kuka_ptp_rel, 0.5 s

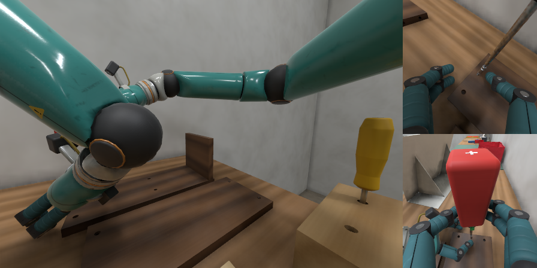R joints 92 59 -59 91 138 -53 24, 530 7 188, -11 90 -43, 99 14 3, 35, tips 0 -24 143, 12 28 148, -12 28 147. L joints 130 17 -115 105 -118 92 74, 506 19 35, 70 38 -60, 58 -80 18, 54, tips 0 36 145, 12 -35 147, -12 -35 147. Torso joints 394. Base. Camera 174 -52 200, 82 -56 -14, -57 -83 0

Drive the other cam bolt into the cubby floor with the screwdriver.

R: PTP_REL {A1 -0.51, A2 -0.22, A3 -0.53, A4 -0.21, A5 0.33, A6 0.48, A7 -1.14}
R: GRIP(19.9)
L: PTP_REL {A1 -0.06, A2 0.01, A3 -0.03, A4 -0.12, A5 -0.03, A6 -0.09, A7 -0.09}
L: GRIP(54.2)
